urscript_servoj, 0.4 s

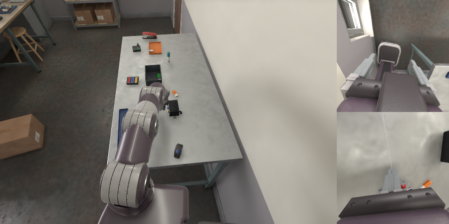R joints 94 84 11 44 24 24 54, 54 -779 846, 14 -32 -93, 16 -92 35, 0. L joints -29 36 19 96 0 29 29, 413 -12 1014, 0 0 -100, 0 -100 0, 94. Torso joints 846. Camera -54 -79 1714, 4 -61 -79, -100 -7 0
servoj([1.6452, 1.4622, 0.1973, 0.7638, 0.4167, 0.4248, 0.9506]) # right
rq_move(255) # right
servoj([-0.5111, 0.6335, 0.3330, 1.6742, 0.0012, 0.5016, 0.5098]) # left
rq_move(0) # left
set_torso([0.846])

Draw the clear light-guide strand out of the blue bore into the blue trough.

servoj([1.6410, 1.3224, 0.2345, 0.8697, 0.4169, 0.4231, 0.9532]) # right
